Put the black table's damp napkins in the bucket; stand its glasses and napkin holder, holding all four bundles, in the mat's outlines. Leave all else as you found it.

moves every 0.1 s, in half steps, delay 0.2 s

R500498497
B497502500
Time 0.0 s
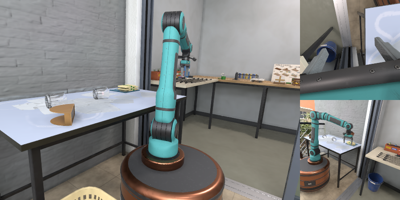C512 R574528643500600500449500414110

B490508500
B480517500
B471525500
B462532500
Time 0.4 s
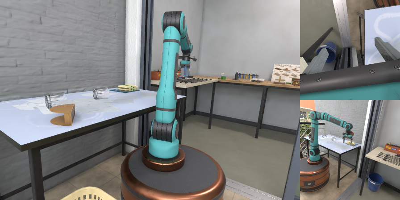C512 R576529639500600500449500414110

B455538500
B450542500
B448544500
B448544500
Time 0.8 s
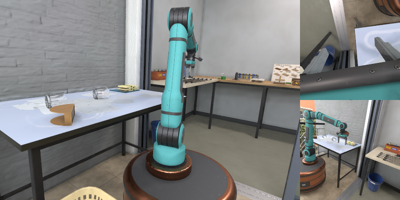C512 R582528621500600500449500414110

B449543500
B453540500
B458535500
B466528499
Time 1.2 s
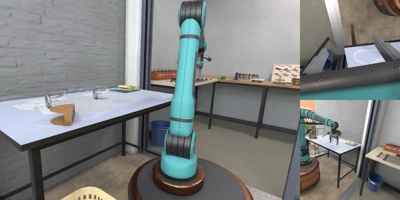C512 R591528595500600500449500414110

B475521499
B486512500
hold
hold
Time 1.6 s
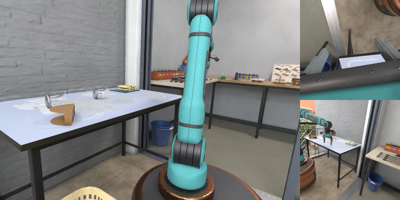C512 R597528579500600500449500414110

hold
hold
hold
hold
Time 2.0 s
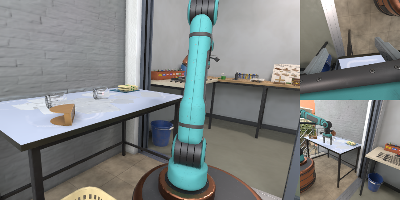C512 R597529579500600500449500414110

hold
R477496485504500499500
R449492471508500497500
R414488451512502496500
R397486442514502495497
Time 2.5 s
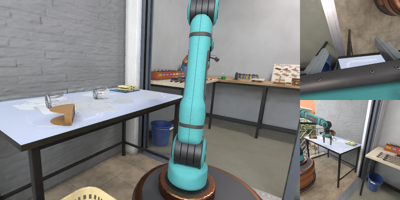C512 R595528578500600501449501414110

R388488439515502497500
R385488435515502497500
R385488435515502497500
R385488435516502495497
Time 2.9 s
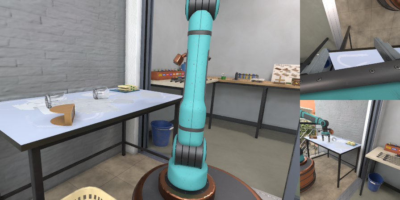C512 R577526568503599510448510415107

R385488435516502495500
R384488434516502495500
R386490433515502497500
R386490430515502497500
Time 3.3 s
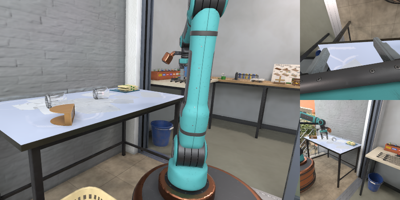C512 R557525557507598519447520417104

R388492429515500497500
R388492429515500497497
R393494430515500497500
R397494432515502497500
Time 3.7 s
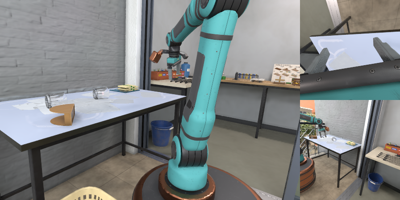C512 R536524545511595528447529420104

R401496434513502498500
R405496436513502498500
R411498436513502498500
R414498437513500498497
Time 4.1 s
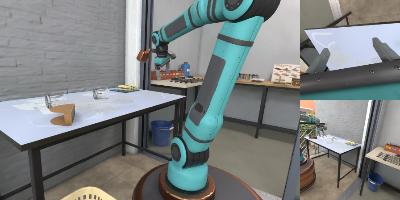C512 R516523531514592537447539424101

R414500437513500498500
R415500436512500499500
R415500436512502499500
R417500435512502499500
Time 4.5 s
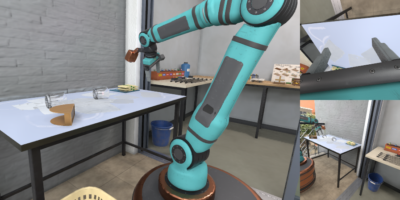C512 R501523520516588545448546428098

R416502433512502496500
R415504431512502496500
R411504426512502496500
R409506423512502496500
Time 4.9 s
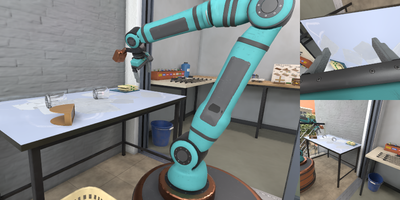C512 R486523508518584551448553433098

R405506418515500497500
R403508415515500497500
R402508411515502497500
R404508410514502495497
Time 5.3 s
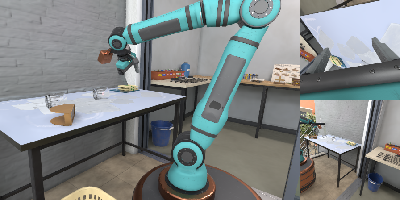C512 R470525494520578559449560438098

R404510407515502494500
R406512406516502495500
R406514403515502497500
R409514403515502497500
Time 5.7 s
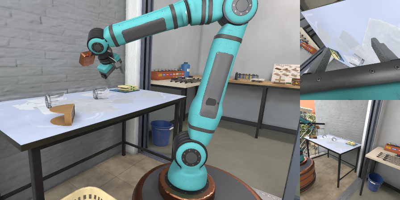C512 R455526480523573565450566444095

R410514402514502495500
R410516402516502495500
R412518401516502495500
R414518400516502495500
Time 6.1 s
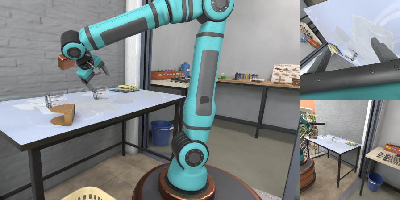C512 R439529463525566571451572451095

R415518399514502495500
R418520399514502495500
R418520399515502497500
R421520399515502497500
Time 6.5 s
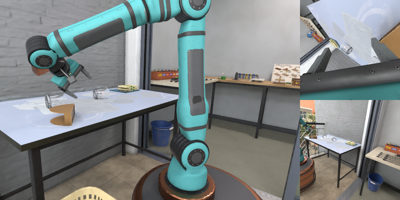C512 R424533445527558577453578458095

R421520399515502497500
R423520403515502497500
R432516414513502498500
R447512432510500497500
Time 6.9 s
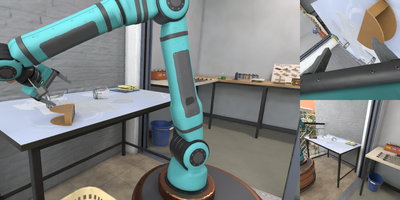C512 R407537424530549582454583467095

R469506458506500498500
hold
hold
R503496500
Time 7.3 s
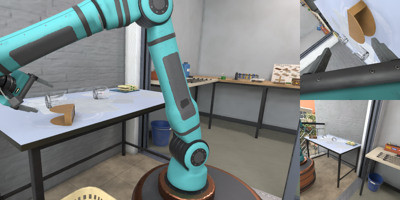C512 R400539415531544584455585472095

hold
hold
hold
R504496502
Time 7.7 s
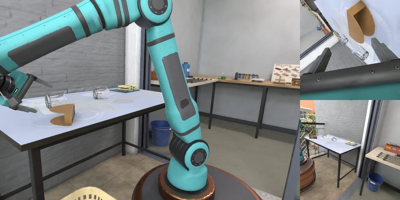C512 R400539415531544584455585472095

R504494502
hold
hold
hold
R511514519506500498500
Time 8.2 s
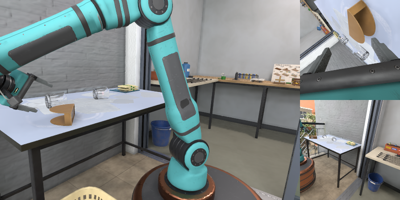C512 R400539415531544584455585472095

R520532537512500496500
R528548559518498494500
R530548567518498494500
R529538570518498494500
R527524567514500495500
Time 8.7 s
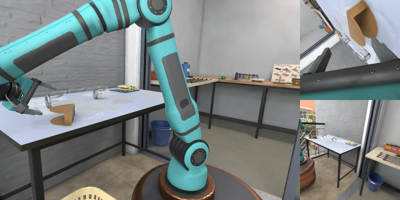C512 R403545422531537588458588478095

R524514559512500496500
R521510552510500497500
R515506534
R507502517
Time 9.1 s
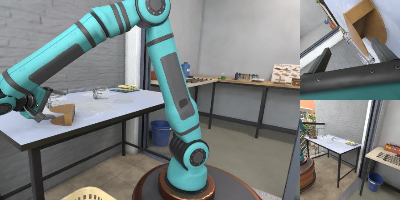C512 R407549432532529590460591485095

R504498505
R503498500500500500460
R503498500500500500460
R503498500500500500460
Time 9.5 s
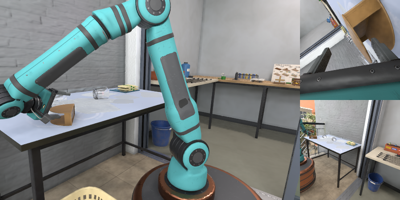C512 R408550436532526591461591488095

R503496500500500500460
R503496500500500500460
R503496500500500500476
hold
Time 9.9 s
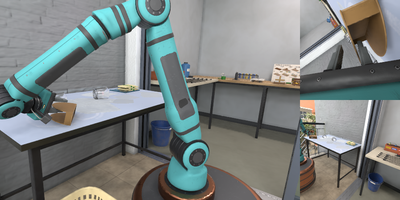C512 R409550436532526591461591488024

hold
hold
hold
R501468502498500501500
R500438507
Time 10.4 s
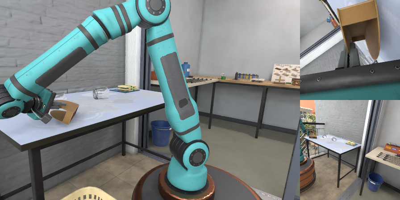C512 R409550436532526591462591488002

R503406528499502506500
R508398554500504510500
R511412586502506516500
R515436611501506519500
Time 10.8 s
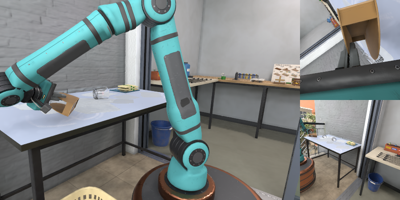C512 R408540439532527591460591487002

R517458627503508520500
R517468634501508522500
R517472634501508522500
R517474634501508522500
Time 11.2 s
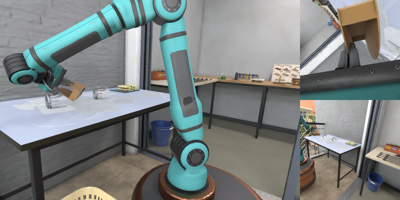C512 R411529458533531589449586490002

R517474634501510522500
R515474635502510523500
R515474635502510523500
R515476635501510522500
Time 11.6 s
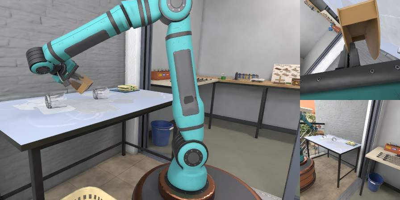C512 R413524485535536587436577494002

R517478634501510522500
R515482635501510522500
R516486637502510523500
R516490637501512522500
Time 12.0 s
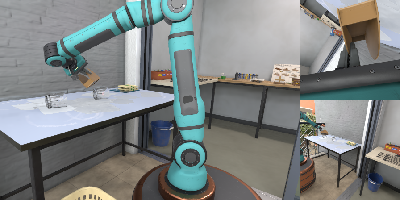C512 R415521506536540585428569498002

R516494637501512522500
R514496637503512520500
R515498638503512520500
R515500638503512520500
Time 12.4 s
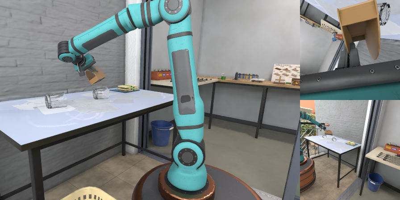C512 R418519533537545582418557505002

R515504638503512520500
R514508637503512520500
R515510635503514520500
R515512635503514520500
